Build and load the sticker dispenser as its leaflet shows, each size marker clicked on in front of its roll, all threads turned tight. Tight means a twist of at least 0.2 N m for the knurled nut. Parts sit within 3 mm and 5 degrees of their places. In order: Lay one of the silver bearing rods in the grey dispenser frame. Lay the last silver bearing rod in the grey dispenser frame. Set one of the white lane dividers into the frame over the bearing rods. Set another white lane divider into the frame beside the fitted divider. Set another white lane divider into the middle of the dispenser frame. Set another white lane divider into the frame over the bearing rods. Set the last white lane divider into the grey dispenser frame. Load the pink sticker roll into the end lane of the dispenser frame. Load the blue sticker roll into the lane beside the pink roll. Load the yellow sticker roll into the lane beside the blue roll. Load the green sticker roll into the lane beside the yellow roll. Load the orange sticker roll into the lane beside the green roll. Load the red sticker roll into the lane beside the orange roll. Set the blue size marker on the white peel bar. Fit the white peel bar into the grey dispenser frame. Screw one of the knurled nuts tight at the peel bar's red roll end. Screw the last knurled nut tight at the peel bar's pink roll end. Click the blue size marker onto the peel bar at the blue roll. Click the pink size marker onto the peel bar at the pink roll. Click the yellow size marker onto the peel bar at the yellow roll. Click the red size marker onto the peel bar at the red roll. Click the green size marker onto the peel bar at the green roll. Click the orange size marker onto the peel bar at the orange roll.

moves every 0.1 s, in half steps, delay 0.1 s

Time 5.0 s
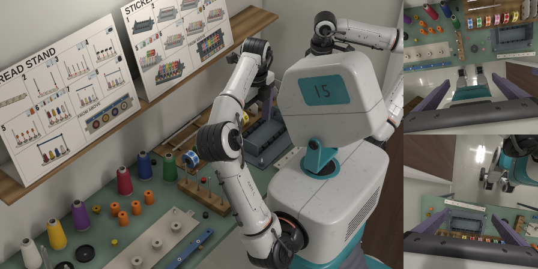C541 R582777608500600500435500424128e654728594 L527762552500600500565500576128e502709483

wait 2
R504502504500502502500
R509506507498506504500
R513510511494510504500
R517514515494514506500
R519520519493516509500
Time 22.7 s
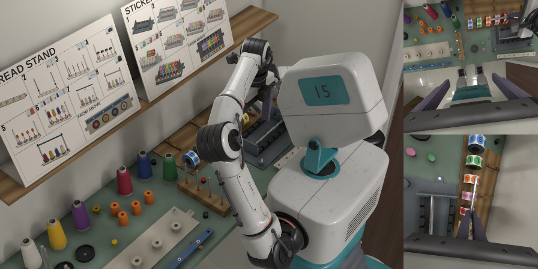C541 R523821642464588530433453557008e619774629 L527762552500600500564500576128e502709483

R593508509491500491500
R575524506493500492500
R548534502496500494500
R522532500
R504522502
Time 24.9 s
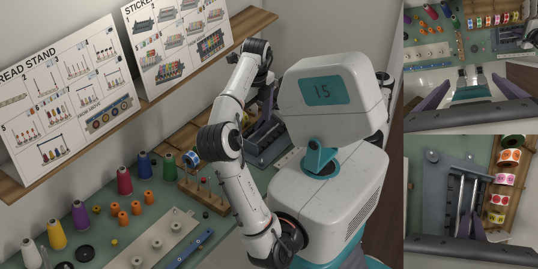C541 R543840644470592526430461560008e638779625 L527762552500600500565500576128e502709483

R500502500500500500508
hold
hold
R502492498
R511466491
R519438487500502500500
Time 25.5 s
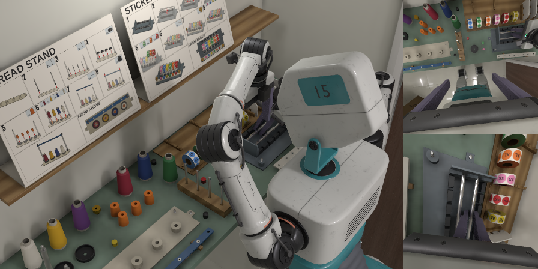C541 R543840643470592526430461560016e638779625 L527762552500600500564500576128e502709483

R516438495496514504500
R507454508493526509500
R500474520489532511500
R496486524489534511500
R494492527489536511500
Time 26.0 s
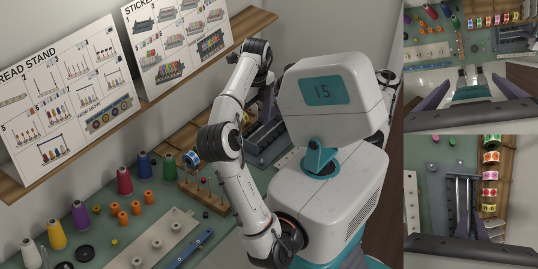C541 R546827644469592526443460572016e641777624 L527762552500600500564500576128e502709483

R492494527489536511500e494494502
R492494529491536513500e496494502
R494492527491536513500e496498500
R494494527489534513500e494502500
R492492529489534513500e492500501
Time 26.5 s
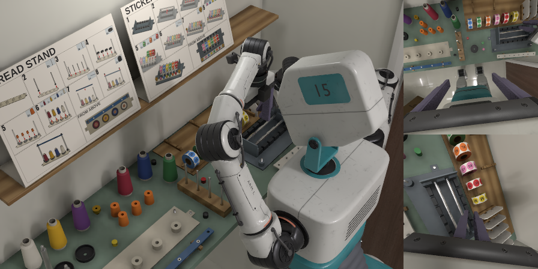C541 R544825651468591527476465590016e639776624 L527762552500600500565500576128e502708482

R492492527491534511500e492498503
R494492527491534511500
R494492527489536513500
R494494527489534513500
R492494527489534513500
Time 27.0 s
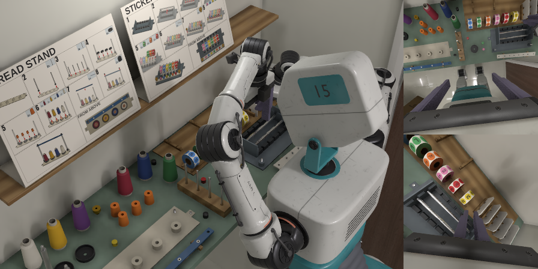C541 R542823659467590528511474596016e637776625 L527762552500600500564500576128e502709482

R492492527489534513500
R494492527489534513500
R494492527489534513500
R494492527489534513500
R492496527489534513500
